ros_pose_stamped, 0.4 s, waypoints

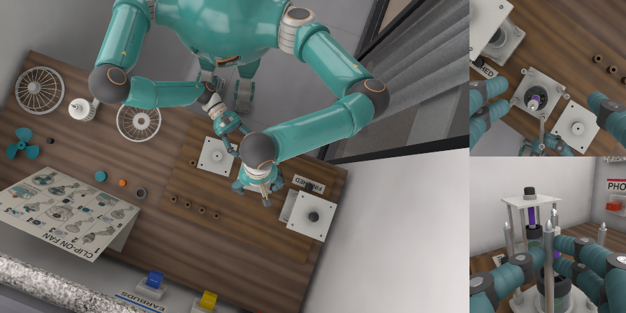R 457 164 181, 68 73 -7, 73 -68 2, 5, tips 0 -10 145, 12 12 146, -12 11 147. L 554 205 315, 31 14 -94, 40 -91 0, 71, tips 0 45 146, 12 -44 147, -12 -43 146. Base. Camera 542 138 1086, -7 -1 -100, -20 98 0
right_pose: {position: {x: 0.4569, y: 0.1641, z: 0.1813}, orientation: {x: -0.667, y: -0.299, z: -0.628, w: 0.265}}
right_gripper: {position: 0.0045}
right_thumb: {thumb_x: 0.0000, thumb_y: -0.0098, thumb_z: 0.1454}
right_index: {index_x: 0.0115, index_y: 0.0124, index_z: 0.1461}
right_middle: {middle_x: -0.0115, middle_y: 0.0112, middle_z: 0.1470}
left_pose: {position: {x: 0.5539, y: 0.2049, z: 0.3152}, orientation: {x: -0.964, y: -0.203, z: -0.167, w: 0.037}}
left_gripper: {position: 0.0715}
left_thumb: {thumb_x: 0.0000, thumb_y: 0.0452, thumb_z: 0.1457}
left_index: {index_x: 0.0115, index_y: -0.0436, index_z: 0.1466}
left_middle: {middle_x: -0.0115, middle_y: -0.0432, middle_z: 0.1465}
base: {forward: 0.0000, left: 0.0000, turn_left: 0.000}

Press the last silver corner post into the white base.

right_pose: {position: {x: 0.4557, y: 0.1644, z: 0.1783}, orientation: {x: -0.668, y: -0.302, z: -0.627, w: 0.263}}
right_gripper: {position: 0.0000}
right_thumb: {thumb_x: 0.0000, thumb_y: 0.0017, thumb_z: 0.1400}
right_index: {index_x: 0.0115, index_y: 0.0046, index_z: 0.1429}
right_middle: {middle_x: -0.0115, middle_y: 0.0018, middle_z: 0.1432}
left_pose: {position: {x: 0.5538, y: 0.2051, z: 0.3151}, orientation: {x: -0.964, y: -0.203, z: -0.167, w: 0.037}}
left_gripper: {position: 0.0719}
left_thumb: {thumb_x: 0.0000, thumb_y: 0.0442, thumb_z: 0.1447}
left_index: {index_x: 0.0115, index_y: -0.0432, index_z: 0.1467}
left_middle: {middle_x: -0.0115, middle_y: -0.0427, middle_z: 0.1465}
